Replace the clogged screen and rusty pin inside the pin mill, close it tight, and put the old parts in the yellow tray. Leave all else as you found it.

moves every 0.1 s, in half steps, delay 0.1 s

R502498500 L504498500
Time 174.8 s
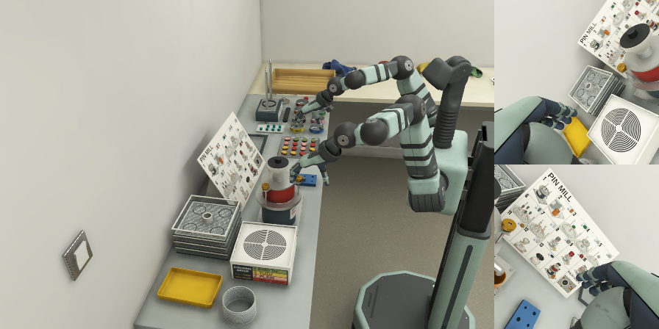C533 R553701617500600500408500540081t513490603i518589604m503590605r489590602e641650630 L540685504500600500592500460081t513510603i518411604m503411605r489410602e615641526

R502496500 L504496500
R504488500e498490500 L502488500e498490500
R504476502e498478502 L502476502e496476502
R504464502e498464502 L504464502e496464502
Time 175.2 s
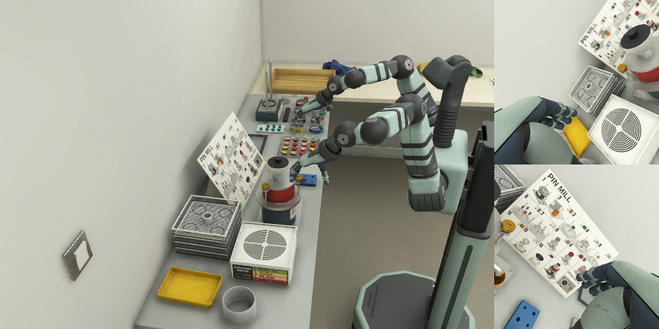C533 R553698617500600500408500540081t513490603i518589604m503590605r489590602e641647630 L540682504501600500592499460081t513510603i518411604m503411605r489410602e615639525

R504456500e498460500 L504454502e498458500
R504446500e498456496 L504446500e500456496
R502444500e498456494 L502444500e500456494
R502450500e498456496 L502450500e498456496
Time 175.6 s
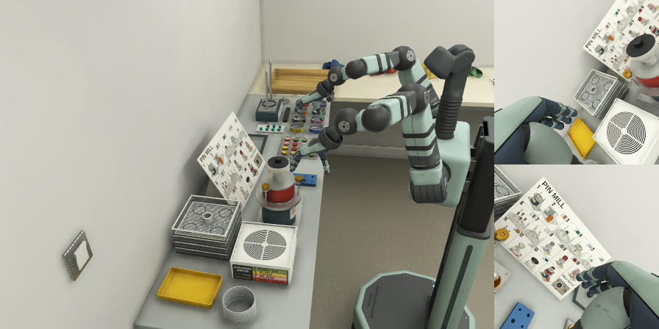C533 R553688617500600500408500540081t513490603i518589604m503590605r489590602e641638629 L540673504501600500592499460081t513510603i518411604m503411605r489410602e615630525

R502456500e498458500 L502454500e498458500
R504458502e498458502 L504456500e498458502
R504456502e498458502 L504454502e498458502
R504458502e498458502 L504458502e498458502
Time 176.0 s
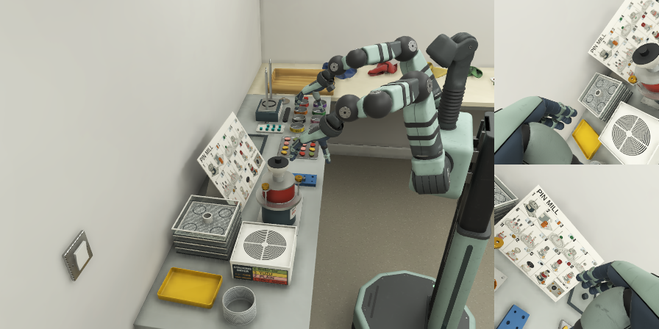C533 R553679617500600500408500540081t513490603i518589604m503590605r489590602e641629629 L540663504501600500592499460081t513510603i518411604m503411605r489410602e615621525

R504456500e498458500 L504458500e498458502
R502456500e498458500 L504456500e498458500
R502454500e496458500 L502454500e498458500
R504456500e496458500 L502456502e498458500
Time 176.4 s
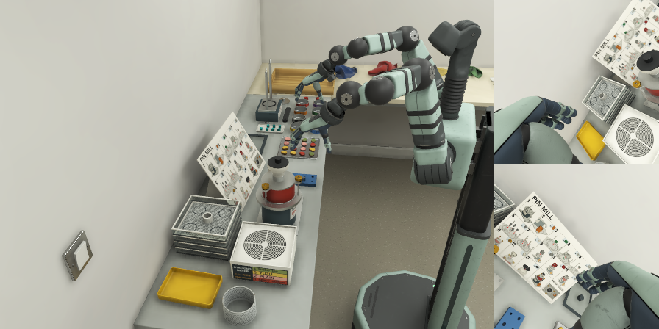C533 R553670616500600500408500540081t513490603i518589604m503590605r489590602e641620629 L540654504501600500592499460081t513510603i518411604m503411605r489410602e615612525

R504458500e498458502 L504456502e498458502
R504456502e498458500 L504454500e498458500
R504456502e498458500 L504454500e496458500
R504456500e498458500 L504456500e496458502
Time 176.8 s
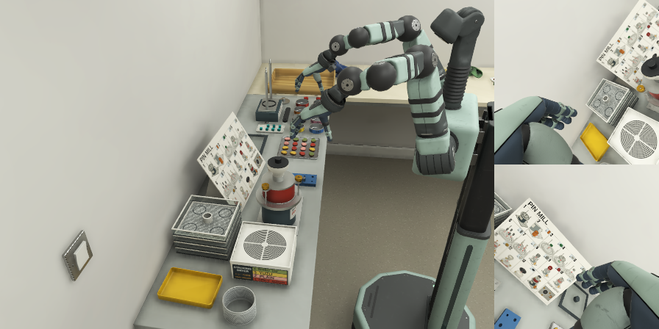C533 R553660617500600500408500540081t513490603i518589604m503590605r489590602e641611629 L540644504501600500592499460081t513510603i518411604m503411605r489410602e615603524

R502458500e496458500 L504458502e498458502
R502462500e496460502 L502462502e496458504
R504472502e496466506 L502472500e494464506
R504484502e496480504 L504484500e496478506
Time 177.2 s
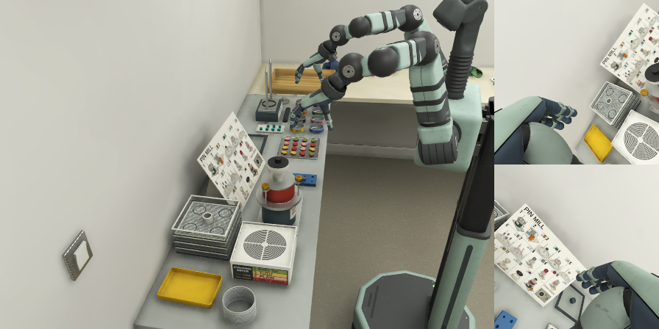C533 R553653616500600500408500540081t513490603i518589604m503590605r489590602e641602629 L540638504500600500592500460081t513510603i518411604m503411605r489410602e615594525

hold
hold
hold
hold
hold
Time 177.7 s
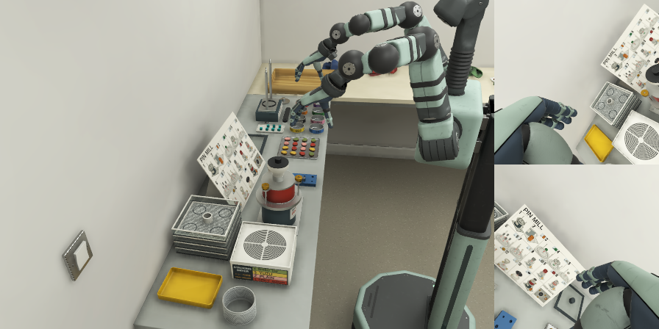C533 R553653617500600500408500540081t513490603i518589604m503590605r489590602e641601630 L540637504501600500592499460081t513510603i518411604m503411605r489410602e615593526

B501504502
B504513505
B507523508
B510533512
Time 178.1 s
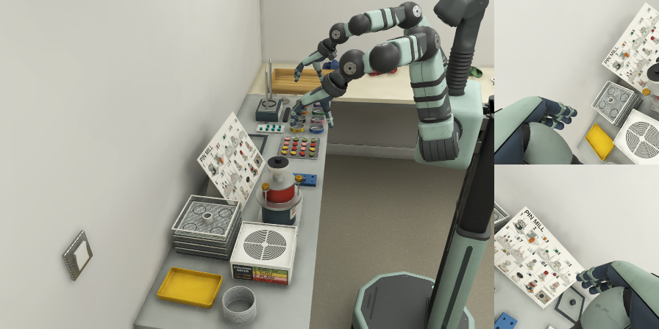C533 R551653613499600499408500538081t513490603i518589604m503590605r489590602e637601625 L539636501500600499592500461081t513510603i518411604m503411605r489410602e612593521

B513541516
B515549519
B516554520
B517558522
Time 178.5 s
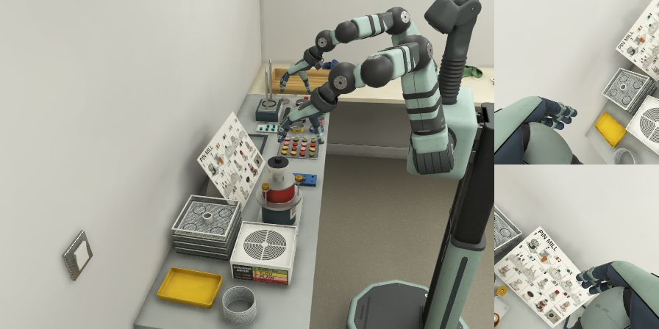C533 R531653586500600500406500533081t513490603i518589604m503590605r489590602e620601608 L526637473501600500594499466081t513510603i518411604m503411605r489410602e600593502

B517560523
B518561523
B517560522
B517557522
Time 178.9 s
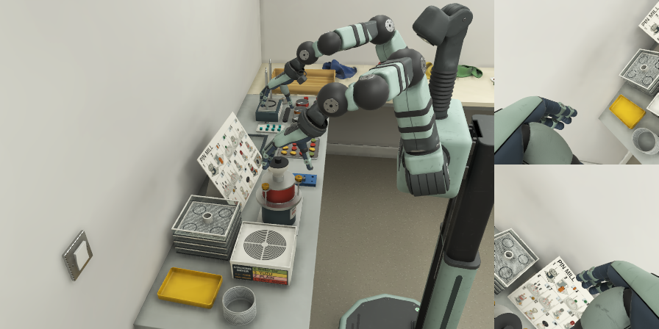C533 R513653555500600500404500527081t513490603i518589604m503590605r489590602e600601584 L515637442501600500596499473081t513510603i518411604m503411605r489410602e588593477

B515552520
B514546518
B512539515
B509530512
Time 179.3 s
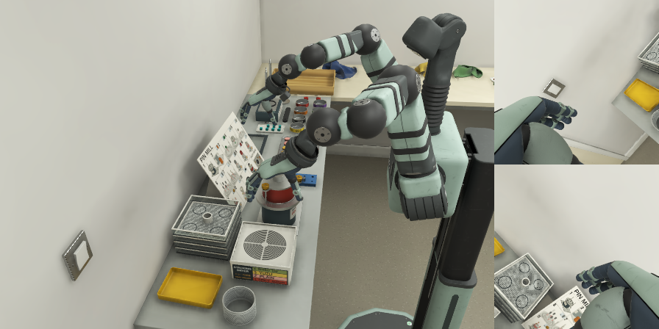C533 R501653532500600500402500522081t513490603i518589604m503590605r489590602e586601564 L509637419501600500597499478081t513510603i518411604m503411605r489410602e579593457

B506521508
B503511504
hold
hold
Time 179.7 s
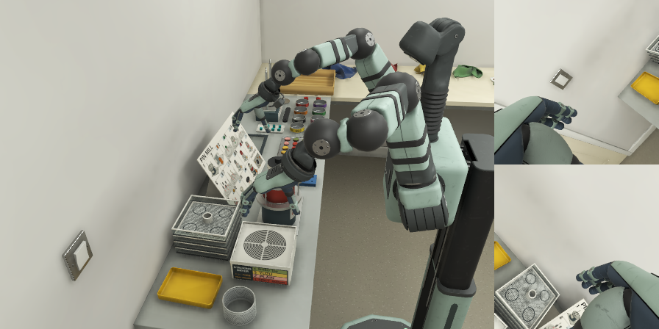C533 R498653527500600500402500521081t513490603i518589604m503590605r489590602e582601558 L508637414501600500598499479081t513510603i518411604m503411605r489410602e577593451

hold
hold
hold
hold
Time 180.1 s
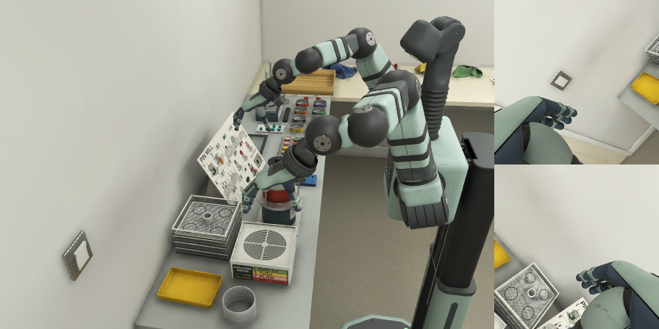C533 R499653528500600500402500521081t513490603i518589604m503590605r489590602e582601558 L508637415501600500598499479081t513510603i518411604m503411605r489410602e577593451

hold
hold
L505496505
hold
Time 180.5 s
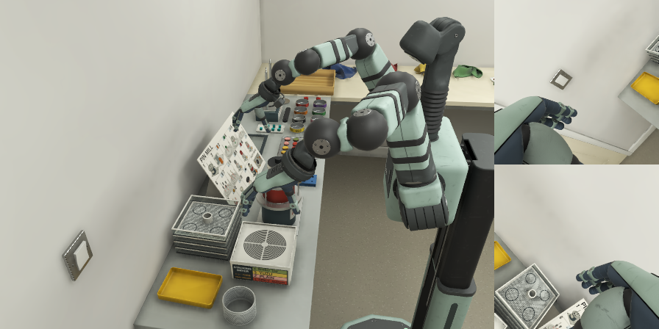C533 R499653528500600500402500521081t513490603i518589604m503590605r489590602e582601558 L508637415501600500598499479081t513510603i518411604m503411605r489410602e577593451

E497500
E479503
E451507
L504500501 E426511
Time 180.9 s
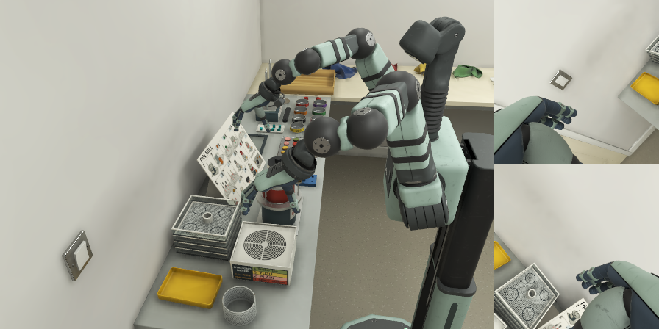C533 R498653528500600500402500521081t513490603i518589604m503590605r489590602e582601558 L508637415501600500598499479081t513510603i518411604m503411605r489410602e577593450

E420511
L504498502 E439509
hold
hold
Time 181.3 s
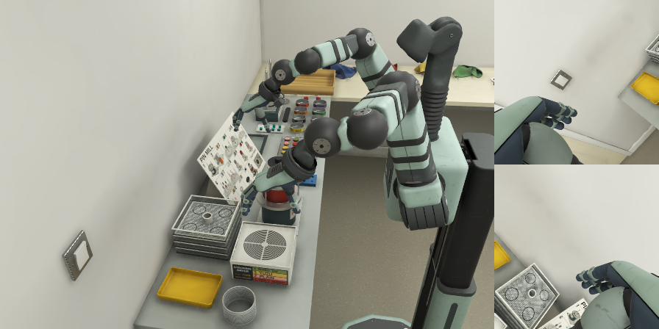C533 R499653528500600500402500521081t513490603i518589604m503590605r489590602e582601558 L508637415501600500598499479081t513510603i518411604m503411605r489410602e577593450

hold
hold
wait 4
Ri501500500r500489501
Rm501500500r500467495
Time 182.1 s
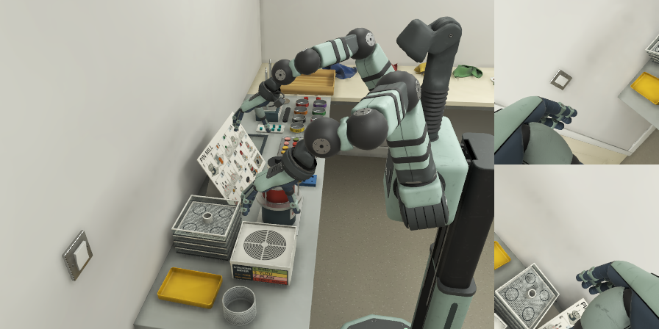C533 R499653528500600500402500521081t513490603i518589604m503590605r489587603e582601558 L508637415501600500598499479081t513510603i518411604m503411605r489410602e577593450

Ri502500500m502500500r501449473
Rr502458459
Rr502480461
hold
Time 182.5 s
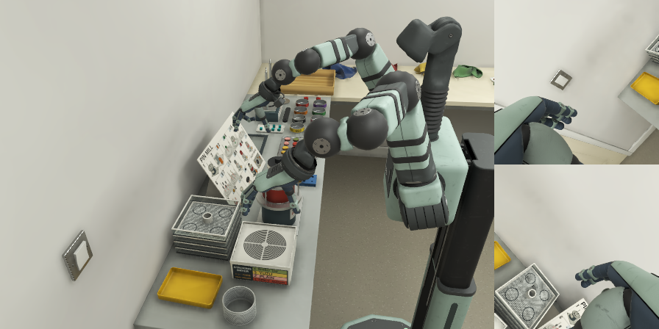C533 R499653528500600500402500521081t513490603i520589604m505590605r491534564e582601558 L508637415501600500598499479081t513510603i518411604m503411605r489410602e577593450

hold
Rr500500497
Re507494489
Re522484476
